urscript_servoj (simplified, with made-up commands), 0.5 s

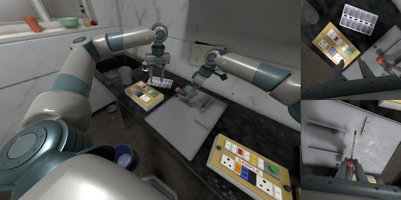R joints 92 5 -90 70 -79 83 -18, 651 100 947, -9 19 -98, -99 11 11, 27. L joints 99 51 -85 102 -83 100 -86, 595 310 1020, 0 0 -100, 66 -75 0, 54. Torso joints 659. Base. Camera 124 47 1387, 59 39 -71, 55 -84 0
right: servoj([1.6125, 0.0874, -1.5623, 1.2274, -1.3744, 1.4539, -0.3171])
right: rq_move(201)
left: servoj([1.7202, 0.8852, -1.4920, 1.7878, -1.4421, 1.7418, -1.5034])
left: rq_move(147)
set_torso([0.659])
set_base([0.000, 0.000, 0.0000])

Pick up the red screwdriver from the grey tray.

right: servoj([1.4872, 0.1690, -1.3176, 1.0940, -1.1087, 1.4945, -0.7842])
right: rq_move(255)
left: servoj([1.7930, 0.8409, -1.5236, 1.8390, -1.3741, 1.7303, -0.4722])
set_torso([0.660])
set_base([0.000, 0.000, -0.0002])
